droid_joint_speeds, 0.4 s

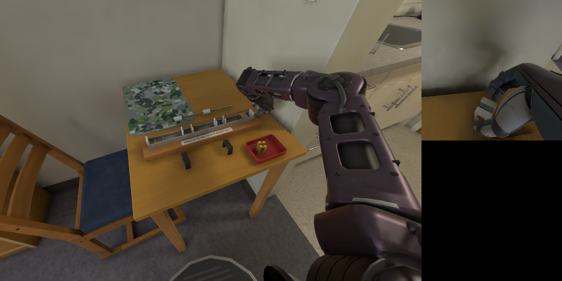R joints 100 36 -122 62 69 -79 156, 637 -377 795, 50 -10 -86, -39 -91 -12, 40, tips 13 12 105, 20 65 106, 5 64 106, -8 34 55, -18 33 50. Torso joints 488. Base. Head -15 47. Camera 129 -22 1209, 66 -17 -73, -26 -97 0

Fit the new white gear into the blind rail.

[-0.05, -0.01, 0.01, -0.03, -0.02, 0.03, 0.02, 0.70, 0.000, 0.014, 0.000, 0.000, -0.019, 0.000, 0.000, -0.019, 0.000, 0.000, 0.000, 0.000, 0.000, 0.000, 0.000, 0.000, 0.000, 0.000, 0.000, 0.00, 0.00]
